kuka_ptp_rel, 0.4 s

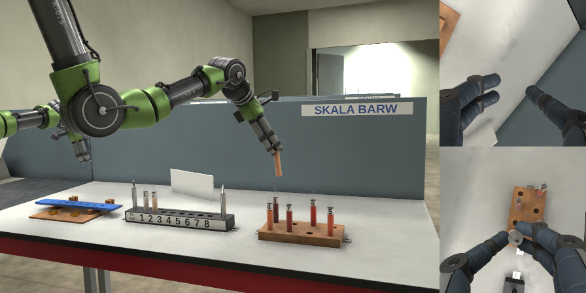R joints 6 10 99 11 -62 122, 641 -309 229, 31 -40 -86, -77 -63 2, 6, tips 0 -12 145, 12 12 146, -12 12 147. L joints 24 -16 111 -39 -34 -124, 465 442 167, 44 25 -87, 47 76 45, 30, tips 0 24 145, 12 -23 147, -12 -23 147. Torso joints 767. Base. Camera -157 -962 363, 67 73 -12, 73 -68 -4

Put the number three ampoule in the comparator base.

R: PTP_REL {A1 -11.23, A2 -5.97, A3 7.64, A4 -6.66, A5 -1.79, A6 9.47}
R: GRIP(0.0)
L: GRIP(30.5)
